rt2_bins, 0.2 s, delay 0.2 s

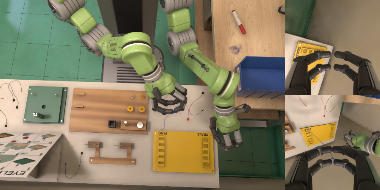R 441 193 238, 48 51 -71, -15 85 51, 0, tips 18 -7 130, 18 7 130, -18 10 130, -18 -9 131. L 544 379 162, 64 25 -73, 68 28 68, 6, tips 18 11 130, 18 -11 130, -18 -11 131, -18 11 131. Base. Camera 595 89 976, -26 -1 -97, -3 100 0

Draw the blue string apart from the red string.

0 127 105 114 122 126 125 255 128 128 128 128 128 128 128 128 128 128 128 128 128 128 128 128 128 128 243 128 128 128 128 128 128 128 128 128 128 128 128 128 128 128
